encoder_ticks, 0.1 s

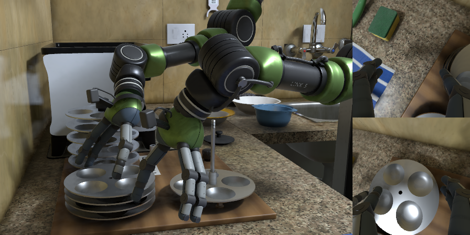R joints -23 36 47 54 -59 63, 701 141 935, 48 28 -83, 35 -93 -11, 123, tips 0 -71 146, 12 69 147, -12 69 146. L joints 13 10 90 30 -74 88, 625 319 928, 35 27 -90, 39 -91 -12, 120, tips 0 69 145, 12 -68 147, -12 -68 147. Torso joints 735. Camera 769 871 1188, -28 -93 -22, -96 29 0
1781,2455,2586,2659,1379,2763,123,0,-71,146,12,69,147,-12,69,146,2197,2167,3071,2393,1205,3048,120,0,69,145,12,-68,147,-12,-68,147,735

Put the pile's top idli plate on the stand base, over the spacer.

1774,2458,2576,2661,1389,2762,123,0,-71,146,12,69,147,-12,69,147,2188,2168,3067,2390,1212,3054,120,0,69,146,12,-68,147,-12,-68,147,735
